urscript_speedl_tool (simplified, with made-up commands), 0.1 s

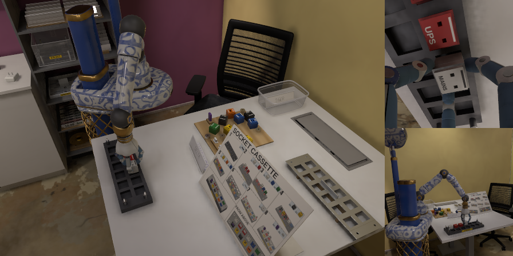R -272 898 841, -1 100 1, 93 1 -38, 43, tips 0 -30 146, 26 14 146, -25 14 146. Base. Camera 962, -1 64 77, 100 2 0

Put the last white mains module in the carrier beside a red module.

speedl(in_tool([-0.001, -0.003, 0.029, 0.03, 0.02, 0.00]), a=5)
rq_move(204)
set_thumb([0.000, 0.000, 0.000])
set_index([0.000, 0.000, 0.000])
set_middle([0.000, 0.000, 0.000])
set_base([0.000, 0.000, 0.00])
